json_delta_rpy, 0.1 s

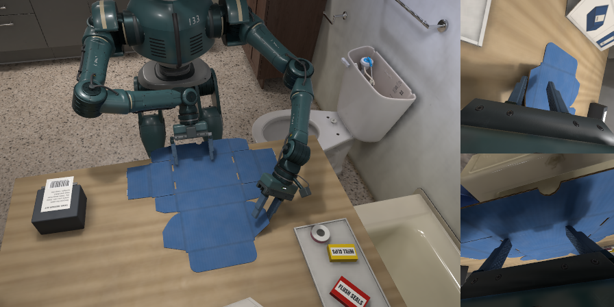R 409 -2 18, 60 -1 -80, 2 100 0, 110. L 683 153 43, 40 -52 -76, -2 -83 56, 40. Base. Camera 1167 -98 924, -63 19 -75, 24 97 4

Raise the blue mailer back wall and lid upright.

{}
